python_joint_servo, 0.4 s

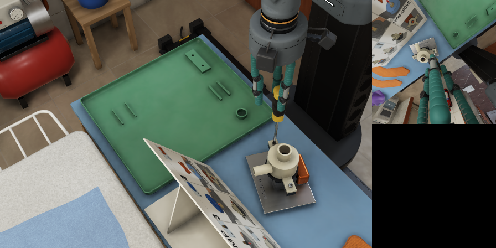R joints -40 11 17 100 -18 72 5, 483 277 1075, 1 4 -100, 5 -100 -4, 38. Torso joints 803. Base. Camera 933 727 1862, -28 -51 -81, -83 55 -6
arm.servo_j([-0.691, 0.188, 0.302, 1.741, -0.312, 1.259, 0.089])
arm.gripper.move(0.038)
torso.move(0.803)
base.move(0.000, 0.000, 0.000)

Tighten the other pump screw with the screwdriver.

arm.servo_j([-0.678, 0.142, 0.282, 1.700, -0.339, 1.334, -0.039])
arm.gripper.move(0.029)
